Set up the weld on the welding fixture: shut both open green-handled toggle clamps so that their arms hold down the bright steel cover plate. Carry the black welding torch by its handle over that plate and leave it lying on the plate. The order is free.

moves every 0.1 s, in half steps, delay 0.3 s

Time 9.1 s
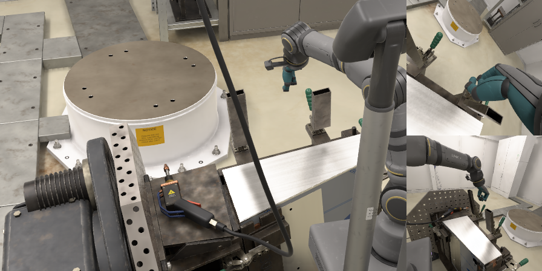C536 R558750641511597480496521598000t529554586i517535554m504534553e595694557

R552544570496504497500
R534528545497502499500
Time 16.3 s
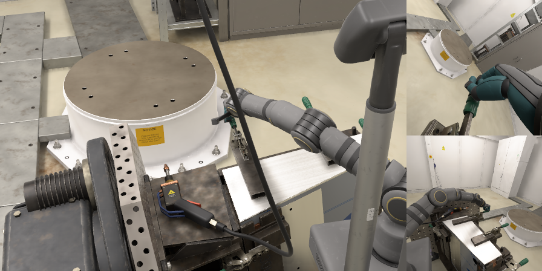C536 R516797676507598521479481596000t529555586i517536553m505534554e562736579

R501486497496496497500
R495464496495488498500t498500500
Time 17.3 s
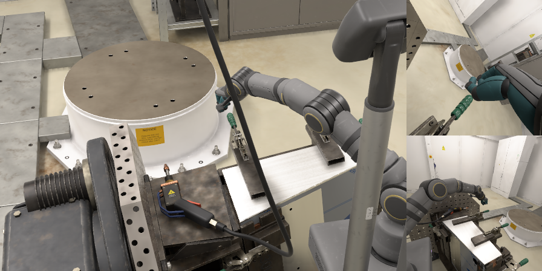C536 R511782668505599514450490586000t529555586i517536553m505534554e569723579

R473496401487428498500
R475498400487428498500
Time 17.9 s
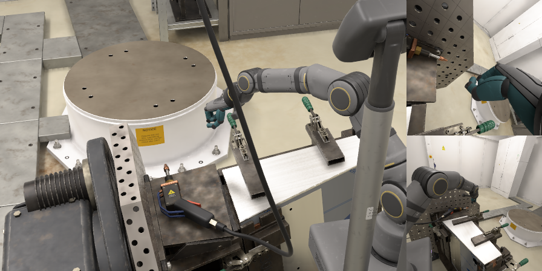C536 R504780644500600507410497543000t529555586i517536553m505534554e583712580

R473500401489430492500
R475500400491430491500
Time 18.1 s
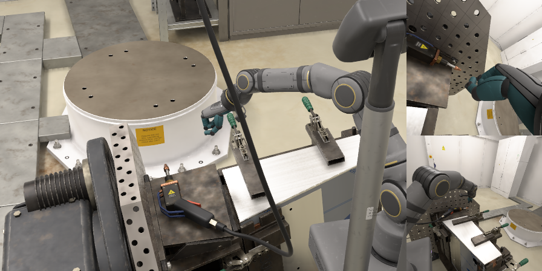C536 R502780636501600504403500524000t529555586i517536553m505534554e585711581

R474502398493428490500
R474504398494428489500
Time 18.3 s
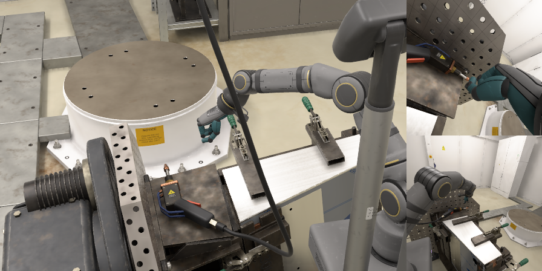C536 R499780628502600503400502505000t529555586i517536553m505534554e586712583

R473510396494430489500
R472518390496430489500
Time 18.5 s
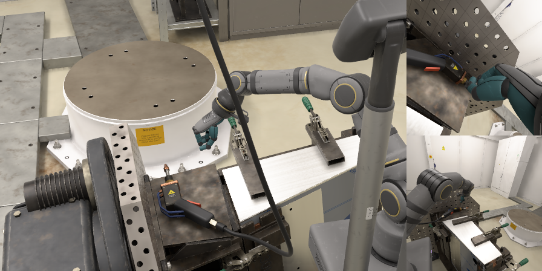C536 R497780619504600501401505485000t529555586i517536553m505534554e585714584

R474536389497434490500
R477554390500442491500
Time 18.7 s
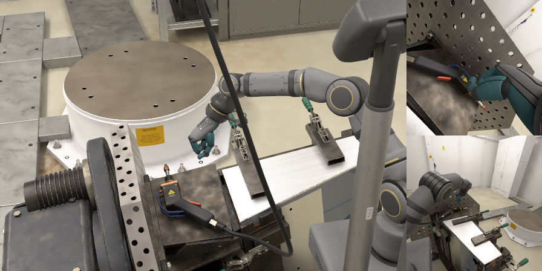C536 R495780611507600501407507465000t529555586i517536553m505534554e582716584

R482564405499456494500
R488560424499468494500
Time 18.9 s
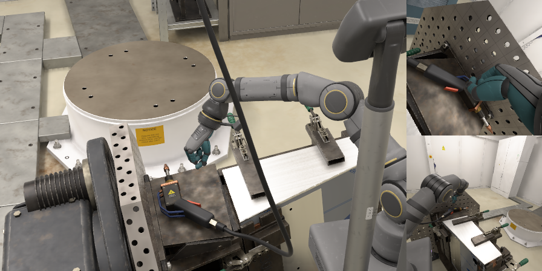C536 R493781605509600501413509452000t529555586i517536553m505534554e578719584

R494544451498480496500
R497526474
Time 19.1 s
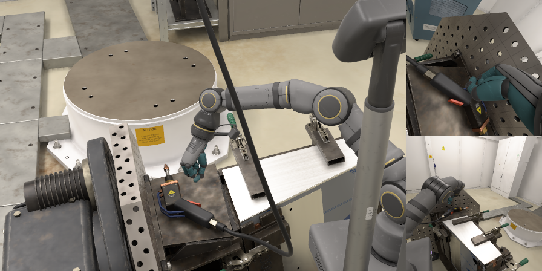C536 R490786593512599503426511434000t529555586i517536553m505534554e574721583

R499510489500496500500
hold
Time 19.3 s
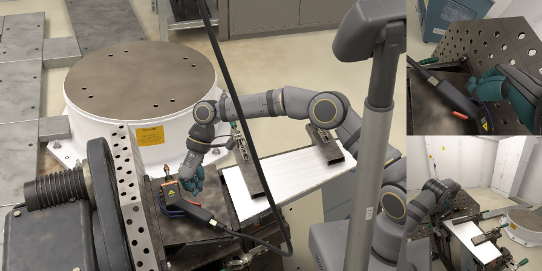C536 R489791587514599504432512428000t529555586i517536553m505534554e571724582

hold
hold
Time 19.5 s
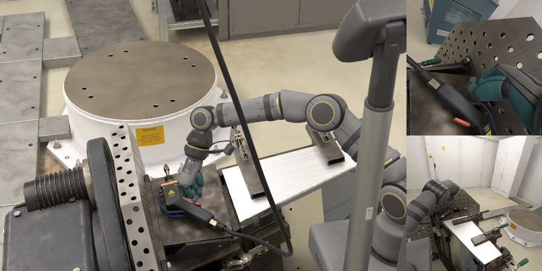C536 R489794585514599504434512426000t529555586i517536553m505534554e570725581

Ri500499501
Rt500495504i500495510m500499503
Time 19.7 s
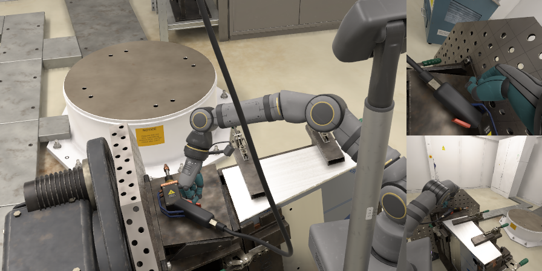C536 R489794585514599504434513426000t529555586i517536553m505534554e570725581

Rt499481514i500500533m500500518
Rt494456520i501525549m499522544
Rt487446513i502555540m499550546
Rt489456504i501549519
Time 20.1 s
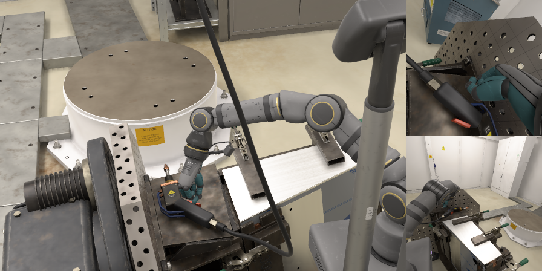C536 R489794585514599504434513426000t529554587i517534556m505534555e570725581

Rt490473497i500532499m500531508
Rt494488497i499512497m500516500
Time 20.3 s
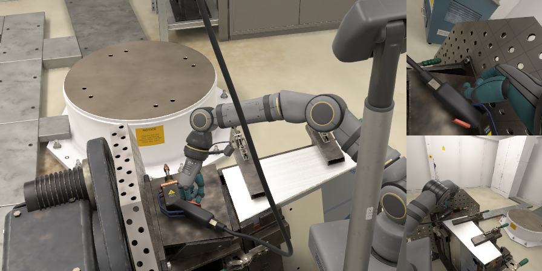C536 R489794585514599504434513426000t528536600i517535587m505534576e570725581

Rt496495498m500510499
hold
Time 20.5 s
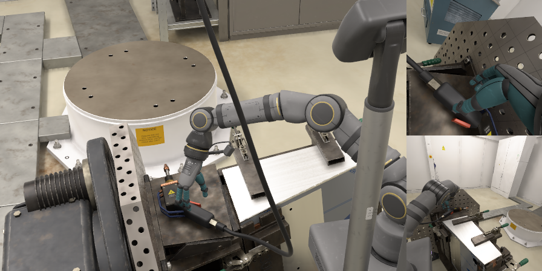C536 R489794585514599504434513426046t521508607i519569608m504564604e570725581

hold
hold
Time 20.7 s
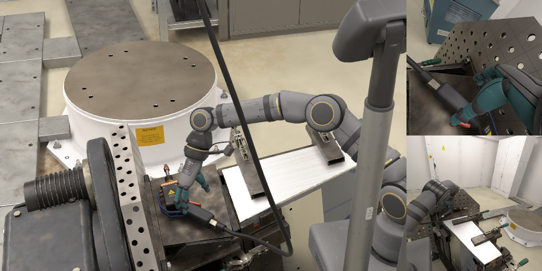C536 R489794585514599504434513426080t515491604i518586605m504583606e570725581

hold
hold
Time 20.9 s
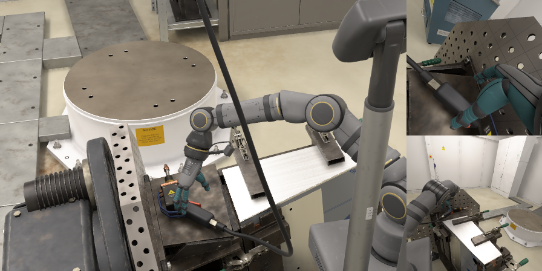C536 R489794585514599504434513426081t513490603i518589604m504589605e570725581

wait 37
R503520501t499511501i500495501m500494500
R504544503500502500500t499517501i500489501m500488500
R505564502t500516501i500488500m500487500
R506570503t500507500i500489500m500488500
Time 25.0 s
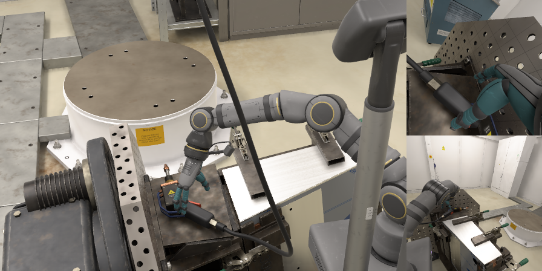C536 R489794585514599504434513426081t513490603i518589604m504589605e570725581

R508562502t500506500i500490500m500490500
R508552502t500510500i500495501m500497500
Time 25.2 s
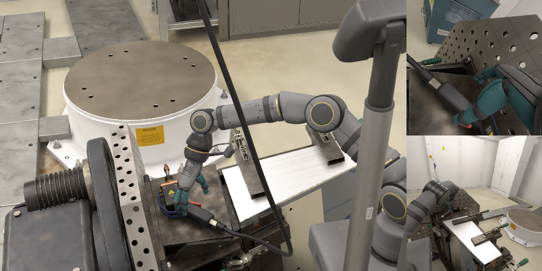C536 R489796585514599504434513426072t513499604i518583606m504584605e570726581

R505532502t500503500i500499500m500499500
Rt500504500i500497500m500498500
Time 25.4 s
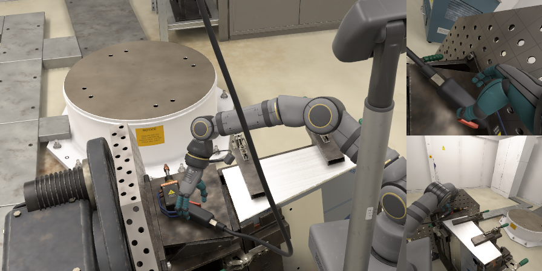C536 R489802585514599504433513426057t513506604i518575605m504576605e569728582

R503504501t501513498i500490498m500494499
Rt500501500i500497500m500496500
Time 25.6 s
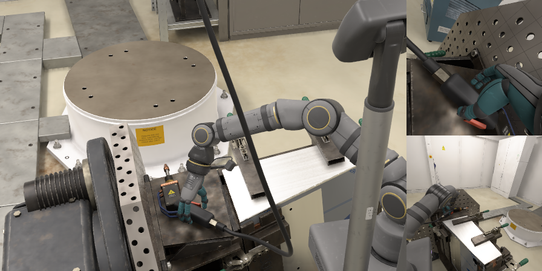C536 R490807585514599504433513426048t513510604i518570606m504571605e569730583

Rt500498500i500495500m500496500
Ri500496501m500496501
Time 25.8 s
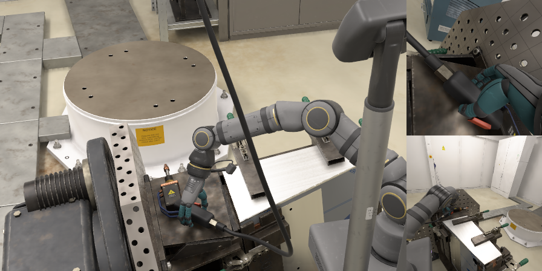C536 R490809585514599504433513426046t513512604i518570606m504571605e569731583

Ri500495500m500496500
Ri500495500m500495500
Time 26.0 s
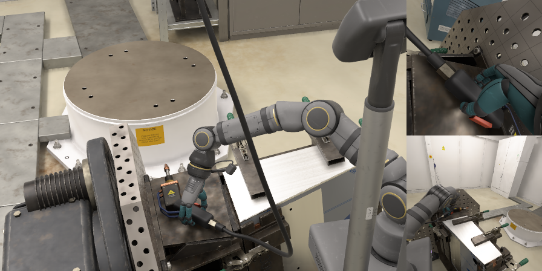C536 R490809585514599504433513426036t513517604i518564605m504567605e569731584

Rt500499500i500499500m500495500
Rm500495500
